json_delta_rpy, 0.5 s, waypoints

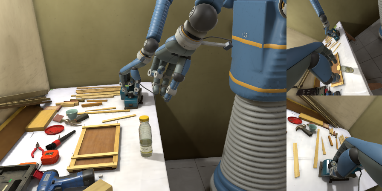R 781 -147 99, 1 1 -100, 83 -55 0, 19, tips 27 43 198, 28 107 200, 11 70 119, -19 65 106. L 683 476 297, 38 7 -92, -17 98 0, 51, tips 27 -36 198, 41 -113 200, 11 -113 200, -18 -65 107. Camera 847 1406 632, -9 -94 -34, -99 11 -7

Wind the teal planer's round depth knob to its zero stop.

{"right": {"position": {"x": -1.7, "y": -0.1, "z": -0.6}, "rotation": {"roll": -0.7, "pitch": 0.3, "yaw": -9.5}, "grip": 0.01, "thumb": {"thumb_x": -0.5, "thumb_y": 7.3, "thumb_z": -1.9}, "index": {"index_x": 0.7, "index_y": -9.5, "index_z": -1.6}, "middle": {"middle_x": -0.2, "middle_y": -0.2, "middle_z": -1.5}, "ring": {"ring_x": 0.0, "ring_y": -0.1, "ring_z": -1.8}}, "left": {"position": {"x": -0.2, "y": -0.9, "z": 0.1}, "thumb": {"thumb_x": -0.2, "thumb_y": -0.2, "thumb_z": 0.0}, "middle": {"middle_x": 0.0, "middle_y": -0.2, "middle_z": 0.1}, "ring": {"ring_x": 0.0, "ring_y": 0.0, "ring_z": 0.1}}}
